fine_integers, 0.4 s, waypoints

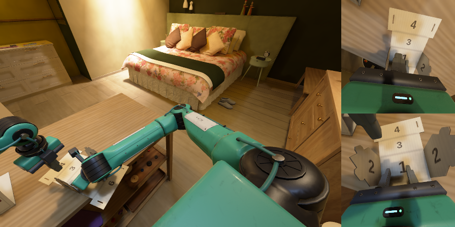R 547 70 17, 56 36 -75, 54 -84 0, 44. L 589 124 93, -1 0 -100, 54 -84 0, 0. Base. Camera 119 -54 573, 59 -49 -64, -64 -77 0
54718,6957,1714,-26528,-7749,-10006,4407,58901,12441,9333,-30155,-8805,84,0,0,0,0

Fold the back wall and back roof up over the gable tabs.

54691,6959,1026,-26595,-7733,-9828,4400,69699,14924,8652,-30157,-8817,58,7,2,1,3
